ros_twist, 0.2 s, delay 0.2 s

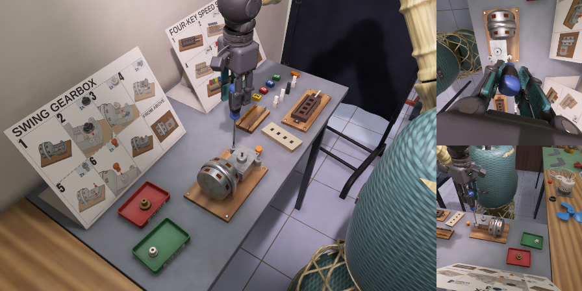R 543 80 255, 0 -1 -100, 95 -31 0, 31. Camera 190 639 761, 41 -56 -72, -81 -59 0

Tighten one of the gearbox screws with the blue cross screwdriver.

twist: {linear: {x: -0.005, y: 0.001, z: -0.002}, angular: {x: -0.01, y: 0.03, z: 2.13}}
gripper: {position: 0.000}
